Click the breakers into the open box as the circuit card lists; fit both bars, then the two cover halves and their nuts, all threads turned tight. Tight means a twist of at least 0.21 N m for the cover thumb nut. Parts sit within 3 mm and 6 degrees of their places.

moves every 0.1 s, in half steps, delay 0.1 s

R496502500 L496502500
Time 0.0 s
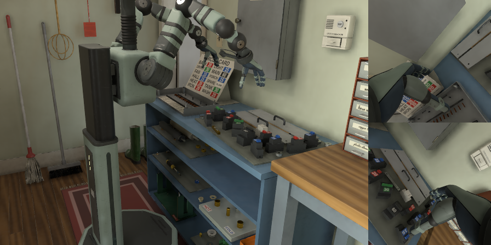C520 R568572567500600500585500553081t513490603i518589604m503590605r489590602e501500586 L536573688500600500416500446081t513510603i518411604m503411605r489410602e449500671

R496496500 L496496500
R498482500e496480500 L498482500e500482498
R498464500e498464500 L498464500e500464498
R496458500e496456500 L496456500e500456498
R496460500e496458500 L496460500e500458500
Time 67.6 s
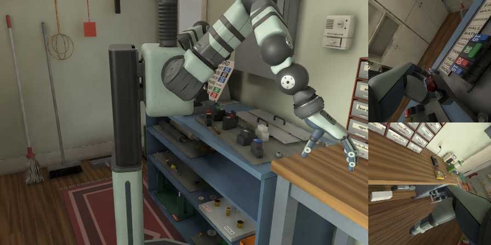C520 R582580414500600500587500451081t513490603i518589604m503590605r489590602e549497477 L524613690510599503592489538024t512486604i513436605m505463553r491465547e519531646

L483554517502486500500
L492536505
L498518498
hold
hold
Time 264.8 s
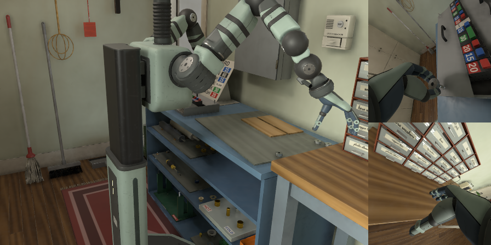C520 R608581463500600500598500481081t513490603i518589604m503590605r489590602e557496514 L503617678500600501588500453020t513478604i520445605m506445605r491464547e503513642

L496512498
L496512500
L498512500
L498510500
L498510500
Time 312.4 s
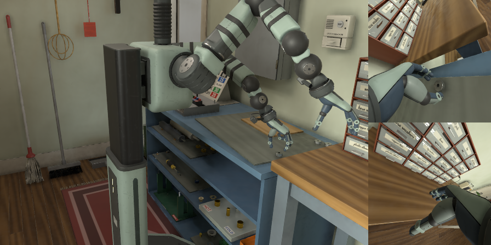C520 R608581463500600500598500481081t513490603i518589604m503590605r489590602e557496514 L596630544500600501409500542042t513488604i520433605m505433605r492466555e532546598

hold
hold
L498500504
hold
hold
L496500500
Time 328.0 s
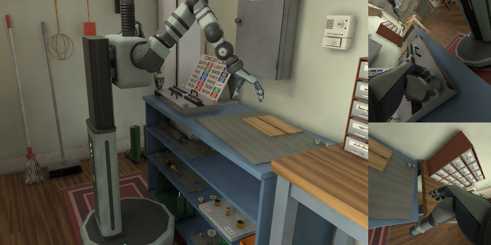C520 R561581547500600500598500478081t513490603i518589604m503590605r489590602e512496598 L457624774500600500456500590020t512479604i521447605m506446606r492464547e425531754

L496502500502616500500
L498502500500616500500
L498504500500614500500
L498504500502614500500e621510434
L498504500502598500500
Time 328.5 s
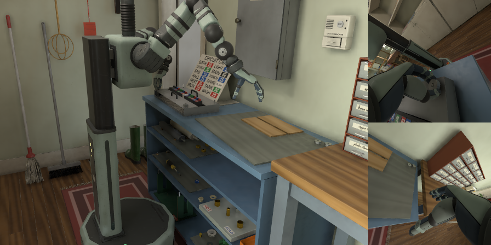C520 R561581547500600500598500478081t513490603i518589604m503590605r489590602e512496598 L457624775501600499560500580020t512479604i521447605m506446606r492464547e449540748

L498504498502582500500
L498504498500574500500
L498502500500552500500
L500502500
L500504500502504500500
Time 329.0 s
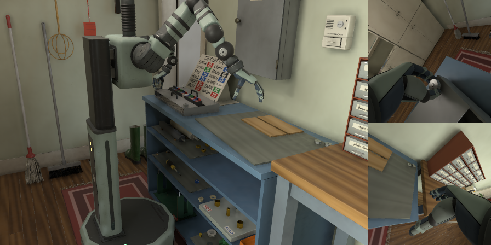C520 R561581547500600500598500478081t513490603i518589604m503590605r489590602e512496598 L458624775500600499596500527020t513479604i521447605m506447606r492464547e475547726

hold
Lt502480494i497514495m499508497
L500502498500498500500t501491498i499506498m500504499
L500502500500496500500t500501500i500499500m501500500
L500504500500480500500m501499500
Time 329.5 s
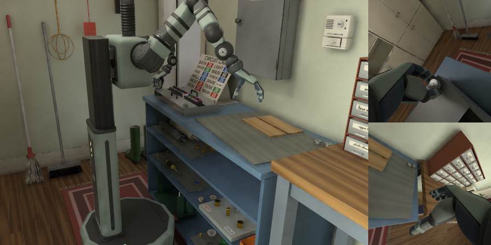C520 R561581547500600500598500478081t513490603i518589604m503590605r489590602e512496598 L458624775499600500596501528021t513480604i521446606m506446606r492464547e475547726

L498504500500460500500t500501500e446466558
L498504500500436500500t500501500i499500500m499500500
L498502500500414500500t500502500i500499500m499499500
L498500502500400500500t500504499i500496499m499496499
L500500500500394500500t500503500m500496499
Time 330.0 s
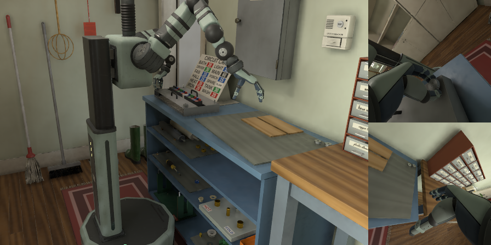C520 R561581547500600500598500478081t513490603i518589604m503590605r489590602e512496598 L457624775499600500566500575026t513482605i521444606m505443606r492464547e458541743

L502500496500392500500t500501500m500497499
L502500496500392500500t500499500i500499500
L500500496500390500500t500498500i500499501r500501503
L500502498500390500500t500498500i499499500r500501504
L498502498500392502500t500498500i499500500r500501504e430448497
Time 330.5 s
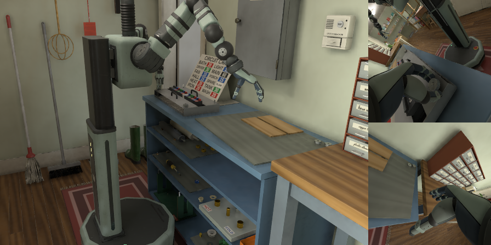C520 R561581547500600500598500478081t513490603i518589604m503590605r489590602e512496598 L457624775500600500468500595031t513483604i521440605m505440605r492465548e431535754

L498502498500392502500t500498500i499500500m500501500r500501505
L500502498500390500500r500501504
L500500498500390500500r500501504
L498500498500392502500
L498502500502392502500
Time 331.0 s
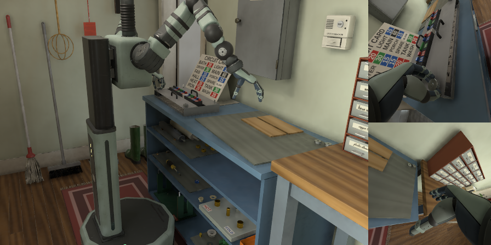C520 R561580547500600500598500478081t513490603i518589604m503590605r489590602e512497598 L457625775499600499400499509028t513481604i520440605m505441605r492466555e413520751

L500502500502390502500
L500500500502390502500
L500500500502398500500e525470484
L498500500502410500500
L498500500502420500500
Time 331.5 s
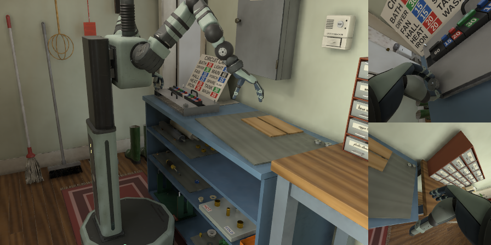C520 R561581547500600500598500478081t513490603i518589604m503590605r489590602e512497598 L457625775500600499438499422028t513481604i520440605m505441605r492466556e417514747

L500502500502424500500
L500502498500422502500
L500502500500420502500
L500502500500412502500
L498502500500402500500
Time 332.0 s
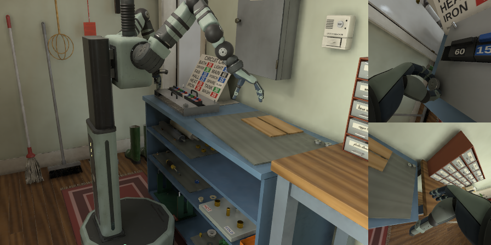C520 R561581547500600500598500478081t513490603i518589604m503590605r489590602e512497598 L457625775500600499500499400028t513481604i520440605m505441605r492466556e437513743

L498500500500396502500
L498502500500392502500
L498502498502388502500
L498502498500388502500
L500502498500388502500
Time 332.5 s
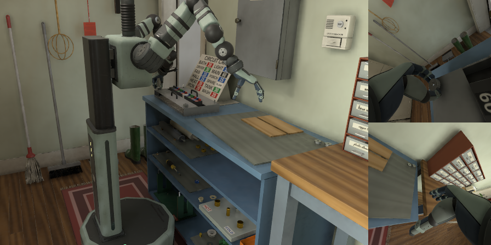C520 R561581547500600500598500478081t513490603i518589604m503590605r489590602e512496598 L457625775500600500585500447028t513481604i520440605m505441605r492466556e453521739

L498502500500390502500
L498502498500390500500
L498504498500392500500
L498504498500390500500e501550514
L500502498500390500500
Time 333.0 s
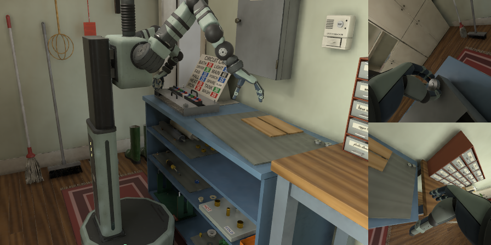C520 R561581547500600500598500478081t513490603i518589604m503590605r489590602e512496598 L458625775500600500582500557028t513481604i520440605m505441605r492466556e456539744

L500500498500390500500e462530529
L498502498502392500500e431510539
L496502498500424500500
L498500498500470500500
L500500496500494500500
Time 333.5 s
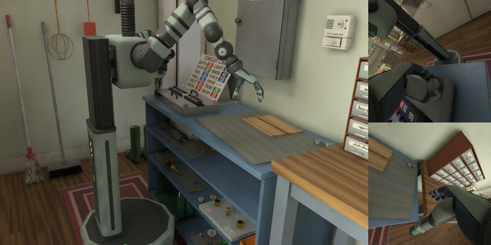C520 R561580547500600500598500478081t513490603i518589604m503590605r489590602e512496598 L458625775500600499520501598028t513481604i520440605m505441605r492466556e444544751

hold
hold
hold
hold
L496502496
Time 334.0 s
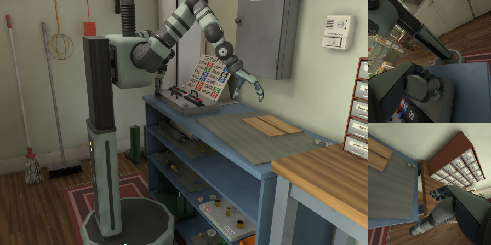C520 R561581547500600500598500478081t513490603i518589604m503590605r489590602e512496598 L458624775500600500519500598028t513481604i520440605m505441605r492466556e443544751

hold
hold
L500502498i500501500
Lt500496500i500504500m500504500
L500502498500502500500i500505500m500505500
Lt500496500i500505500m500505500
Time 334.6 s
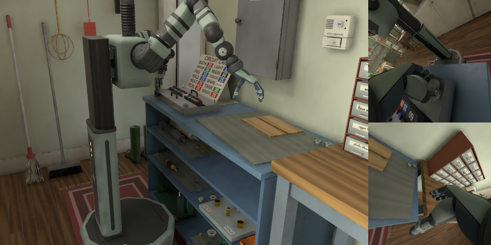C520 R561581547500600500598500478081t513490603i518589604m503590605r489590602e512496598 L458625775500600500520500598025t513480604i520442605m505442605r492466556e444544751

Lt500501500i500501500
L498502498500504500500t500492499i499504499m500503499r500500499
L498502498500524500500t501483495i499508497m500507497r500500498
L498502498500546500500t502476492i498511496m500510495r500500497
L500502496500576498500
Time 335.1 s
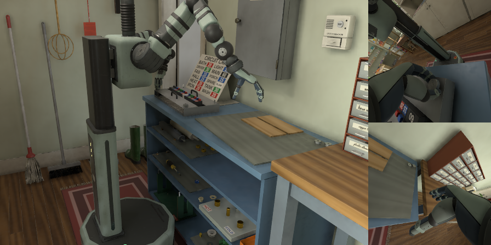C520 R561580547500600500598500478081t513490603i518589604m503590605r489590602e512496598 L458625775500600499528501596022t513479605i520444605m505445605r492466555e446544750

L498502496500600498500i498512497m499511496r500500498
L498500496500608500500r500500498
L498500496500610500500r500500498
L496502498498610498500m500510496r500500498
L496502498498612498500e517434461
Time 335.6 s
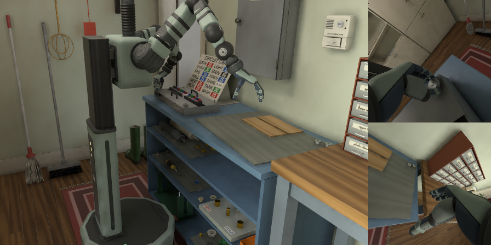C520 R561581547500600500598500478081t513490603i518589604m503590605r489590602e512496598 L458625775500600500592501539020t515477604i520444605m504446605r492466551e458534741

L496502498500614498500t499478492r500500498
L498502498500612498500
L498502498500610498500
L498502500500610498500t498478492r500499499
L498504498500610498500
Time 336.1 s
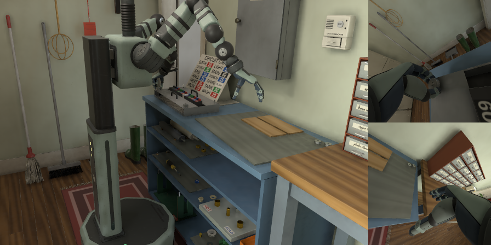C520 R561581547500600500598500478081t513490603i518589604m503590605r489590602e512496598 L458625775499600499578500438020t515477604i520444606m504446605r492466549e460519733

L498504498500610498500
L498504498500598498500
L498504498500586498500r500499499
L498502498500582498500
L498502498500580498500
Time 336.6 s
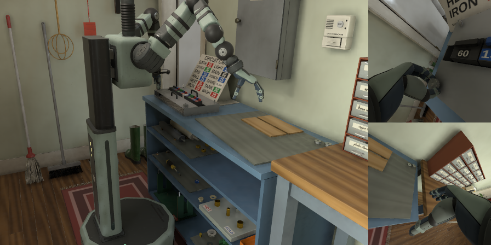C520 R561581547500600500598500478081t513490603i518589604m503590605r489590602e512496598 L457625775499600500487500401020t513477604i520444606m504445605r492465548e445511738

L498504498498580498500
L498504498498582498500
L498502500498590498500
L498502500498596498500
L500502500500604498500
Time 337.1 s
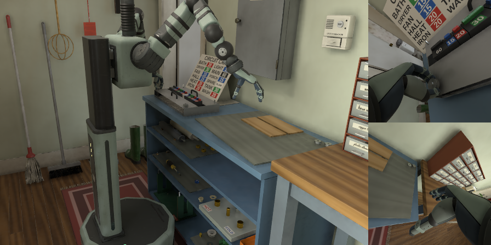C520 R561581547500600500598500478081t513490603i518589604m503590605r489590602e512496598 L457625775499600499419499441020t513477604i520444606m504445605r492465547e424514747

L500502500500610498500
L500502500500610498500
L500502500498612498500
L500502500498610498500
L500500498500612498500
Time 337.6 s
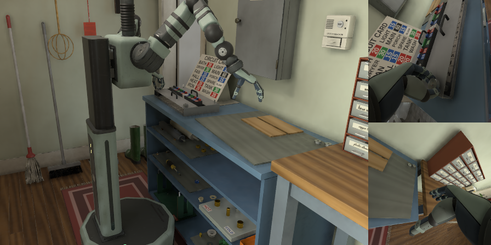C520 R561580547500600500598500478081t513490603i518589604m503590605r489590602e512496598 L457625775499600500404499530020t512477604i520445606m504445605r492465547e424523751

L500500498500612498500
L500500498500612498500
L500500498500610498500
L500500498502610500500
L500498498502610500500
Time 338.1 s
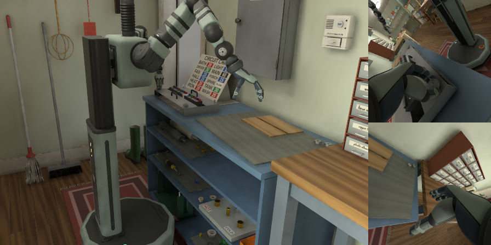C520 R561580547500600500598500478081t513490603i518589604m503590605r489590602e512496598 L457625775500600499479501598020t512477604i520445606m504445605r492465547e433539754

L500500498500610500500t499479493i499512496r500499499e576508472
L498502496500610498500e602486450
L498502496502608498500e626486422
L498502496502594500500e625496406
L498502498502584500500
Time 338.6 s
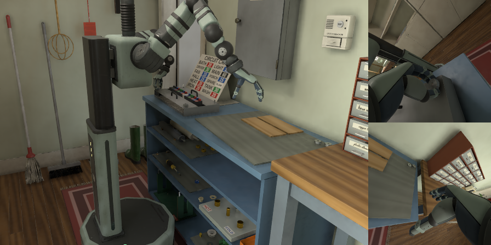C520 R561580547500600500598500478081t513490603i518589604m503590605r489590602e512496598 L458625775500600499580500560020t511478604i521446605m504446605r492464546e465542738

L498500498502566500500t501477492
L500500498502534500500
hold
hold
hold
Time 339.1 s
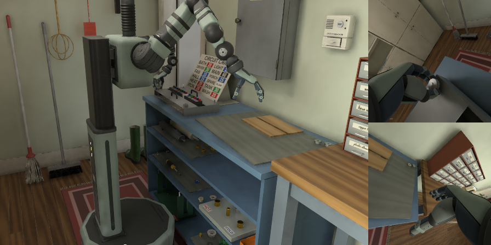C520 R561581547500600500598500478081t513490603i518589604m503590605r489590602e512496598 L458624775500600500596500527020t511478604i521446605m504445605r492464546e476547726

L498500498500498500500t501487497i499506498m500506498
L498500498500492500500t500499500i500501500m500501500
L498502498500474500500t500501500i500499500m500499500
L498502498500454500500
L498502498500430500500t500500499i500499500m500499500
